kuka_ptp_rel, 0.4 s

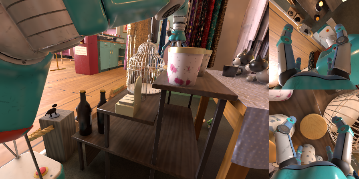R joints 132 62 -116 36 124 -95 -23, 671 -463 449, -1 0 -100, 94 34 -1, 116, tips 0 -65 123, 64 0 123, 0 65 123, -64 0 123. L joints 146 34 -61 79 -59 114 0, 419 1 616, 0 0 -100, 0 -100 0, 126, tips 0 73 123, 73 0 123, 0 -73 123, -73 0 123. Torso joints 35. Camera -36 -494 478, 90 31 -32, 34 -94 6

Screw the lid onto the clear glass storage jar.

R: PTP_REL {A1 -2.43, A2 2.05, A3 0.94, A4 5.01, A5 -0.78, A6 4.15, A7 1.94}
R: GRIP(116.3)
